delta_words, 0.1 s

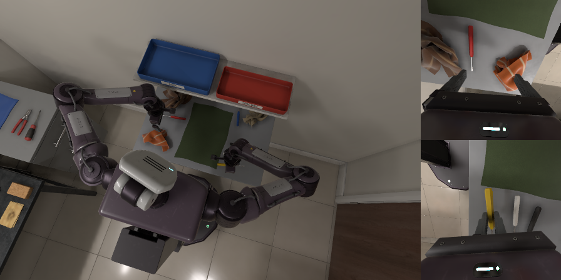R 102 1225 215, 0 100 1, 6 -1 100, 14. L -267 1158 452, 0 100 0, -19 0 -98, 110. Base. Camera 2041, 0 96 28, 100 0 0

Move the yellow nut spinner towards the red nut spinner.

R left 35 up 1 away 29 cw 3 close 5 L down 1 away 1 tipaway 0 B500500500
